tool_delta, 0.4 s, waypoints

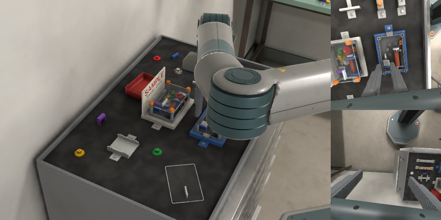R 431 442 1354, 0 100 0, -53 0 -85, 128. L 127 797 902, 0 100 0, 89 0 -45, 24. Base. Camera 858, 2 66 75, 100 -3 0

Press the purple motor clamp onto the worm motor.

R500500500500500500500 L470422440500500502495 B500500500
